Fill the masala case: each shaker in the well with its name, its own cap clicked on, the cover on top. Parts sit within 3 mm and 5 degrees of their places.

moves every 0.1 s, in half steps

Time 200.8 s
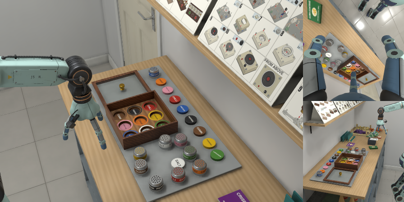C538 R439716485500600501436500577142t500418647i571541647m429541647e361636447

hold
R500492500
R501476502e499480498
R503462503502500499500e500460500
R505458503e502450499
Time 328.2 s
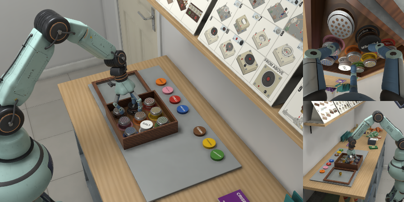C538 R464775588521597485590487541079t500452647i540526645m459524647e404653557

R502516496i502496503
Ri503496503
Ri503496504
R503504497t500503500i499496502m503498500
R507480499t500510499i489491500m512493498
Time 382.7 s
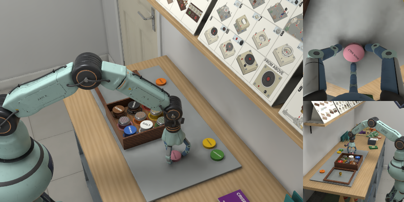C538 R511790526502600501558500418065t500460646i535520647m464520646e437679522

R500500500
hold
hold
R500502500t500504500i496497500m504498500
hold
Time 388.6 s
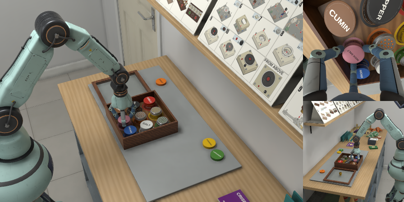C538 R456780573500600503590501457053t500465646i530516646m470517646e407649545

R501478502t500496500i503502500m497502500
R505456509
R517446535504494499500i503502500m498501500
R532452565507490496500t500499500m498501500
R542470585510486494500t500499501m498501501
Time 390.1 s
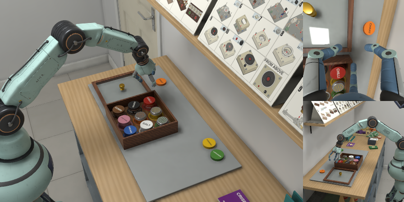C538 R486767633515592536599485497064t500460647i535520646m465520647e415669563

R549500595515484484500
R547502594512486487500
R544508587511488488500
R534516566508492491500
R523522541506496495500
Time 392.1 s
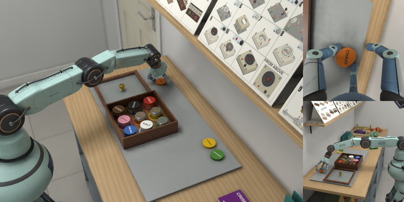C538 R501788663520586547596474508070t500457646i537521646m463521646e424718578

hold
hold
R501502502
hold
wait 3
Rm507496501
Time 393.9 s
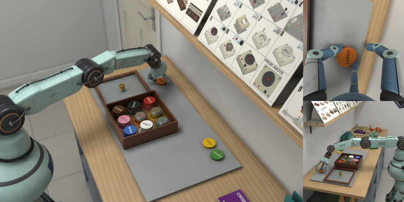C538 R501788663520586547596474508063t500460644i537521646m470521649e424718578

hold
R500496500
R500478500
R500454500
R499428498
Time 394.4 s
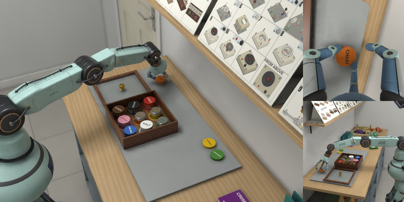C538 R501783664520586547596473508064t500458643i537521646m471520649e423714578

R498412494
R489418470498492501500
R480434441496484501500
R470458417496478501500
R467482404494472502500
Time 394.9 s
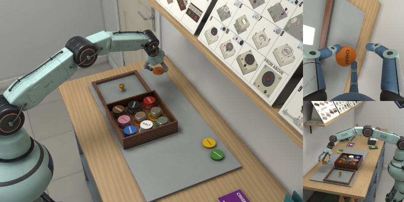C538 R498765655517587547595473515064t500458643i537521646m471520649e421686570

R467496404494468502500
R467502407494464502500
R469502410494462502500
R471502412496464501500
R473502415497464503500
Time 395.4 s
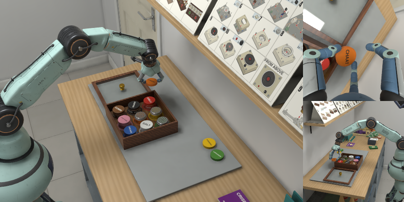C538 R488764627501589546584475547064t500458643i537521646m471520649e420669557

R472502416498462504500
R472502413500462503500
R471502412501464502500
R469502407503464503500
R468504406503466503500
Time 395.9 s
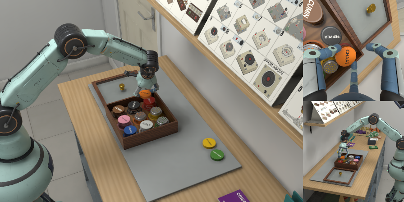C538 R479764604484588545564474573064t500458643i537521646m471520649e420662546

R469510407503470503500
R473516417503476503500
R480524441503482503500
R488528462501488502500
R496520483
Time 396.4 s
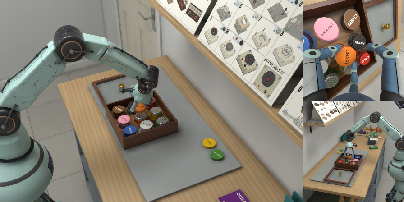C538 R473768585475586543549473583064t500458643i537521646m471520649e422660538

hold
hold
hold
hold
R502510499502500496500
R503522497502500493500
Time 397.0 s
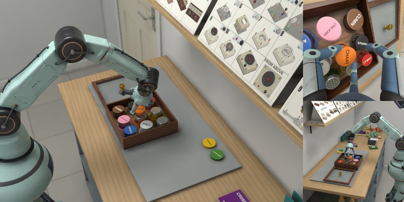C538 R473770584475587543548472583064t500458643i537521646m471520649e422661538

R503524497502500493500
R502522499500500494500
R502518499
R500516500
R500510500
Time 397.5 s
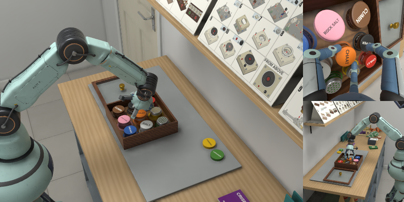C538 R473776584479587544547470583064t500458643i537521646m471520649e424663538

hold
hold
Rt500504499m504494499
Rt500501500m501498500
Rt500499500i501501500m499501500
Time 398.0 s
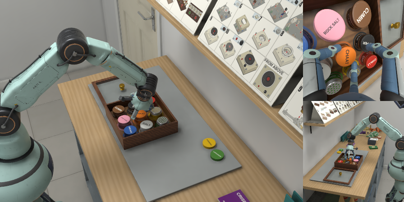C538 R473776584479587544547470583064t500458643i537521646m471520649e424663538

Rt500497500i503502500m497502500
Rt500495500i505503500m495502499
Rt500492502i503502500m486506498
Rt500496503m489504498
Rt500501502m494502498
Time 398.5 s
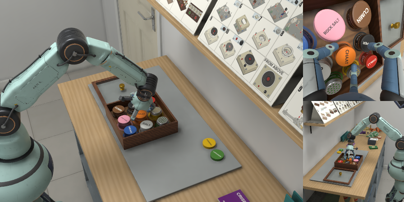C538 R473776584479587544547470583078t500451645i541524646m461524648e424663538

Rt500503501m499499499
hold
R500496500
R501484502
R504472505502500499500
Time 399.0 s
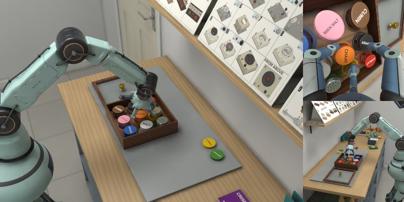C538 R473775584479587544547470583079t500453646i541524646m458524647e423662538

R521476518503500495500
R538486531505500490500
R533500529503500492500
R521506518
R509510508
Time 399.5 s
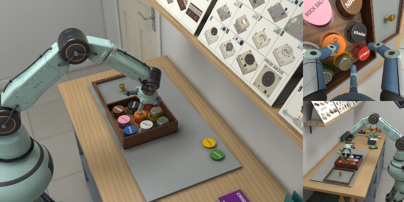C538 R480772590483587546545465582079t500453646i541524646m458524647e424664540

R504512502502500499500
R501514502t500499501m501500500
R501518502
R503516503
R503516503503500497500t500496502
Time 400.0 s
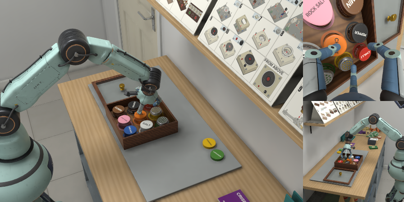C538 R480773589483588545545466583077t500456646i541524646m459524647e425665540

R504514505
Rt500495502
R504512505t500500501i496498500m504498499
R507492502t500505500i493496499m507495499
R514470495502500496500t500514498i483490497m517490497
R538456477496502493500t500522494i474485492m526485492
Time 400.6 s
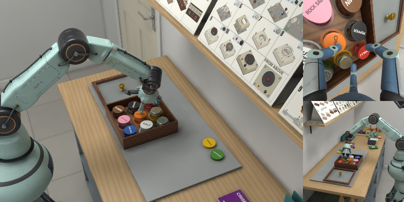C538 R481771589484588545545466582067t500458646i536521646m464521646e424663540

R561460457491506489500t500495501i504502501m496502501
R579480447487508485500
R586494443483510483500t500486503m484509504
R586502443480512483500
R586502443477512480500
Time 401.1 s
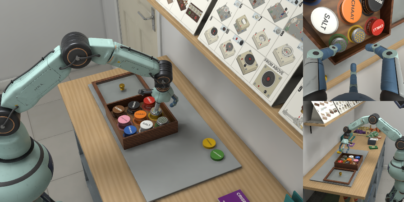C538 R503765575499594533547471583069t500457647i536521646m463521647e427666536

R588504442477512477500
R588504442477514477500
R589504441478514474500
R587504445479514476500
R589504444479512476500
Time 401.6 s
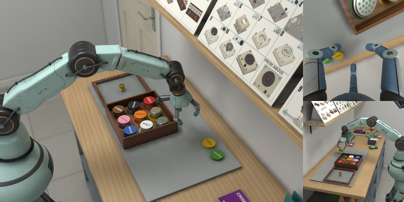C538 R527766558521597513552478582070t500457647i537521646m463521647e433675534

R588506442480512477500
R585510445484510479500
R579514450488508484500
R559520462491506489500
R537524476493504492500
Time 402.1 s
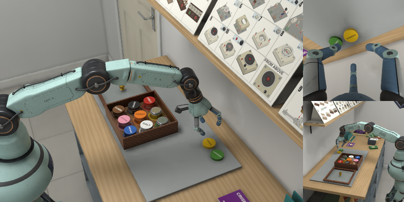C538 R548769544535594498556480581070t500457647i537521646m463521647e441693532

R519516489
hold
hold
hold
hold
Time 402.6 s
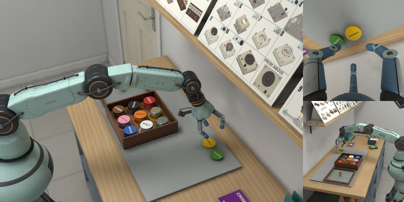C538 R551770542537593497556480580070t500457647i537521646m463521647e442697531

R508520501
R516542500
R517562498
R513566499
R507558499
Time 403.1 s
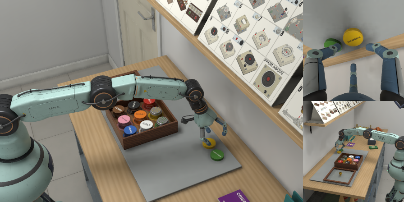C538 R553780542537593497556481580070t500457647i537521646m463521647e445712531

R503540500
R500524500
R501512502
hold
R500502500
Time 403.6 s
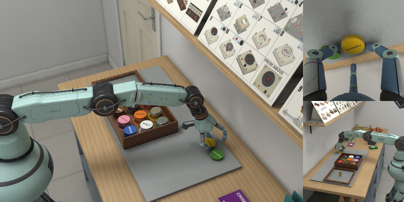C538 R554788542537593497556480580070t500456647i537521646m463521647e445717531

hold
hold
R500500500
hold
hold
Rt500502500i493496501
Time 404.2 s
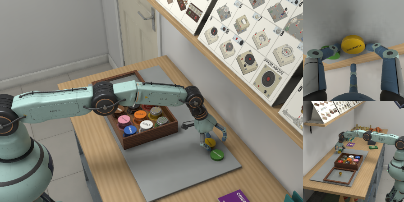C538 R554788542537593497556480581070t500457647i537521646m463521647e445717531

Rt500506500
Rt500510500i493496501
Rt500511500i492495501
Rt500510499
Rt500508498i493491500
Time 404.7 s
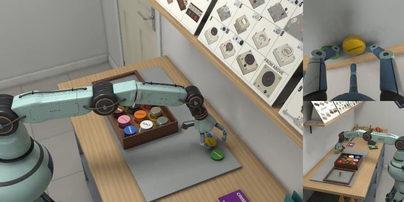C538 R554788542537593497556480580064t500463648i532522649m463521647e445716531

Rt500505497i493491499
Rt500503496
Rt500502496
hold
hold
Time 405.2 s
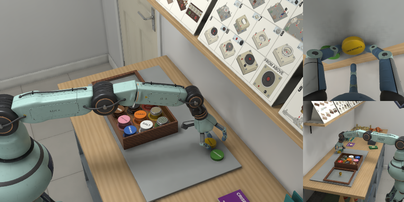C538 R554788542537593497556480580064t500461644i531521650m463521647e445716531

R502476499
R500448500
R498420501
R491410505
R472424522
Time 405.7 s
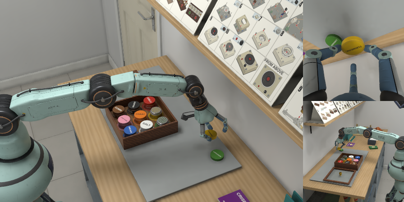C538 R554776542538593497556480580064t500460644i531520650m463521647e444705531

R449446539
R431468552498502501500
R421486561498504501500
R415496566500504500500
R413500568501506502500
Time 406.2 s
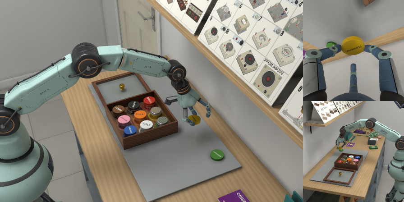C538 R537765555538592496557480579064t500460644i531520650m463521647e432676539

R415502566500506503500
R415502566
R415500566498504501500
R413500568500506500500
R416504565
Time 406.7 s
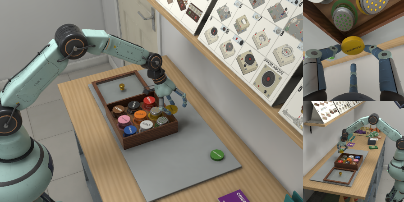C538 R511765576538592494561480576064t500460644i531520650m463521647e419662548

R422510563500504503500
R437518550
R460526533
R478522517
hold
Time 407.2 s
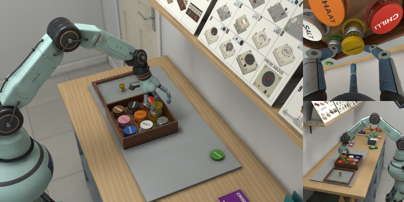C538 R497769587537593493563481575064t500460644i531520650m463521647e414660554

hold
R500500500
hold
hold
R500502500503500500500
R499510498508500501500
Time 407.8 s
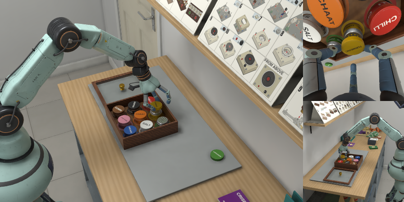C538 R497770588537593495563479575064t500460644i531520650m463521647e414660554

R499518498514500501500
R499520498511500501500
R499520498508500501500
R498520501
R498518501
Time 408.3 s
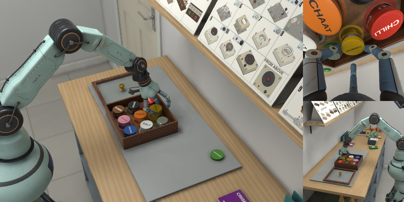C538 R496776588536593502563474573064t500460644i531520650m463521647e416661553

R500512500
R500504500
hold
hold
Rt500502499i497496499
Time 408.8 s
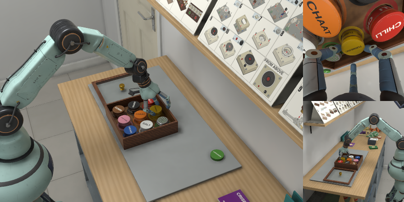C538 R496777588536593502563474573064t500460644i530520650m463521647e416661553

Rt500501500i500500501
Rt500498500i502501500m498501500
Rt500496500i504502499m496502500
Rt500494501i508504498
Rt500494502i510504497m499500500
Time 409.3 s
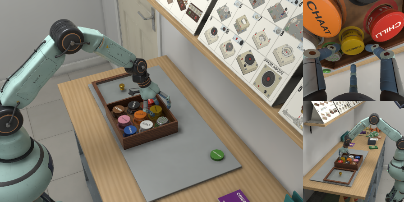C538 R496777588536593502563474573074t500454645i536524649m459523647e416661553

Rt500499502i507501498m501500500
Ri503499499
Ri500499500
Ri499499500
R501490502
R500476503503500497500i499499499
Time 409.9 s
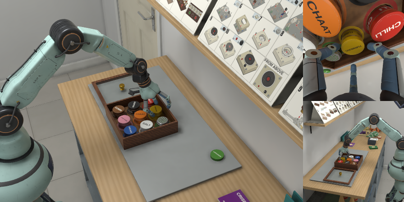C538 R496776588536593502563474573076t500454646i540523647m460523647e416661553

R503470513512500495500
R509478532523500493500
R512488538525500492500
R511498530518500493500
R506506519512500495500
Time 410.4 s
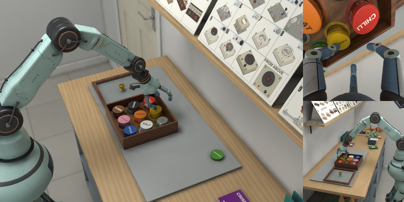C538 R498771594542590515561460568075t500454646i539523646m460523647e414658551

R502512509
R500514503
R501518502
R501516502t500497502
Rt500495502
